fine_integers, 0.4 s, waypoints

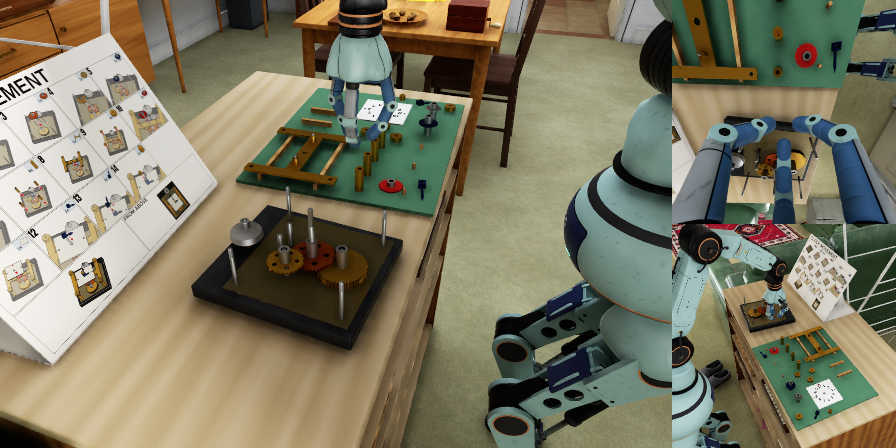R 422 124 149, -1 2 -100, -88 48 2, 23, tips 0 -19 146, 17 10 146, -17 10 146. Base. Camera 240 786 500, 25 -75 -61, -95 -31 -1
42162,12426,14925,-16065,26953,339,2317,0,-1937,14633,1696,1005,14635,-1708,976,14643,0,0,0

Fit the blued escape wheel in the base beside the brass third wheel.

39583,704,13015,-9757,29822,173,2327,0,-1867,14629,1674,980,14630,-1669,909,14641,-58,-35,-2
